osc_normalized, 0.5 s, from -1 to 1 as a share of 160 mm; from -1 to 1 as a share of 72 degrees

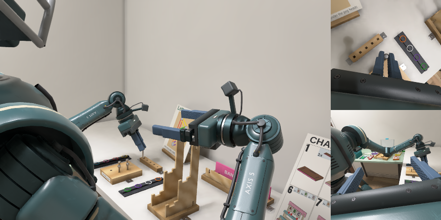R 391 -98 340, -32 95 -7, 94 32 9, 110. L 558 290 109, 33 -37 -87, -76 -65 0, 10. Base. Camera -9 -586 530, 59 77 -25, 80 -60 3

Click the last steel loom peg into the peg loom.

[0.000, 0.000, 0.000, 0.000, 0.000, 0.000, -1.00, -0.630, 0.218, -0.070, 0.000, 0.000, 0.000, 0.99, 0.000, 0.000, 0.000]
